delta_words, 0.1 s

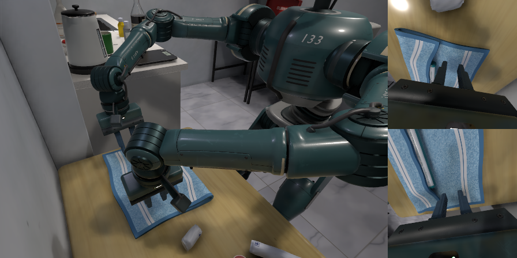R -172 430 514, 15 99 -5, -86 11 -49, 26. L -72 433 335, -4 96 26, -86 10 -49, 26. Base. Camera 475, 2 57 82, 100 -4 0

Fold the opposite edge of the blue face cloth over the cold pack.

R left 28 down 3 near 17 ccw 1 tipleft 6 L left 28 down 4 near 19 tipnear 2 tipleft 4 B500500500
